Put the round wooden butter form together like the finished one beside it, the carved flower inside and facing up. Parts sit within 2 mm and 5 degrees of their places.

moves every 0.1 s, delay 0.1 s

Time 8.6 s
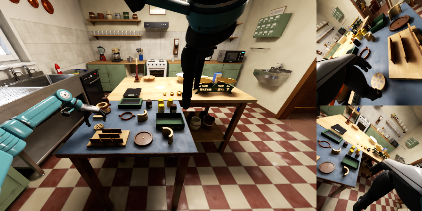C531 R517524306500600500537500593096t515488623i521606624m504606625e574496257 L403608379500600500422500438063t515493624i524415625m507415625e386562296

L500520500500500501500t500494500i500506500m500507500
L500514500t500496500m500502500
L500507500t500502500i500501500m500501500
L500504500t500496500i500503500m500503500
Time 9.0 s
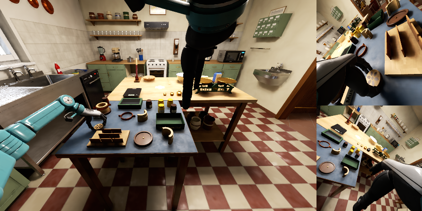C531 R517524306500600500537500593096t515488623i521606624m504606625e574496257 L403614379500600500422500438052t515487625i524420625m507421625e387564296

Lt501492499i500505499m500505499
Lt501490499
Lt501488499i499506500m500505499
Lt500488499m500506499
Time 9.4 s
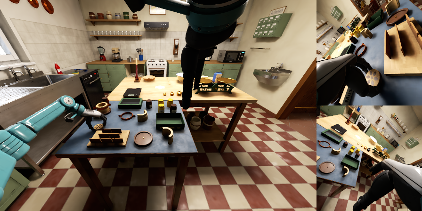C531 R517524306500600500537500593096t515488623i521606624m504606625e574496257 L403614379500600500422500438050t515486624i524422625m507422625e387564296

L500499500t501487499i499507500m500507499
L500495500t501486498i499508499
L500487500
L501474500
L503464499500501500500
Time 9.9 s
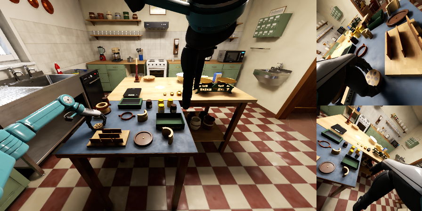C531 R517524306500600500537500593096t515488623i521606624m504606625e574496257 L403611379500600500422500438049t515486624i524422626m507423625e386562296

L512457496500504500500
L524457492499506500500
L538469488499507500500
L549484484500507499500
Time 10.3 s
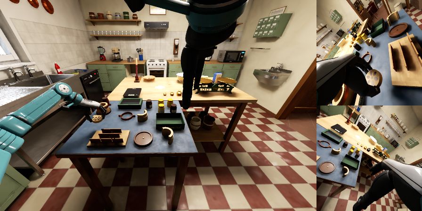C531 R517524306500600500537500593096t515488623i521606624m504606625e574496257 L408595377499600500419499442049t515486624i524422626m507423625e385559296

L554496482500507499500e497500497
L554499483500507499500
L555500483500507499500
L555500482500507500500
